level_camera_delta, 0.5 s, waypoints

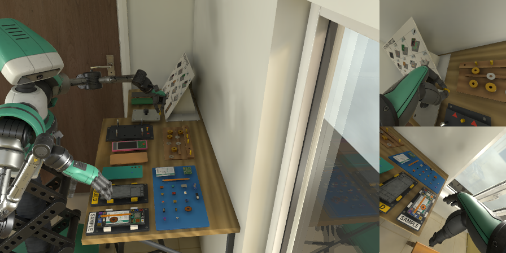R -297 732 872, 0 100 0, 99 0 14, 96, tips 15 -12 123, 21 106 124, 4 106 125, -13 107 122, -28 104 102. L -132 796 1608, 1 100 0, -71 1 -70, 0, tips 15 -37 124, 17 -55 125, 7 -45 63, -10 -42 56, -22 -42 51. Base. Camera 1761, 1 48 88, 100 -3 0

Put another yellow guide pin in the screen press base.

R500500500 L383521497500467501501t501490497i501510497m500500501r499500501l500500500 B500500500
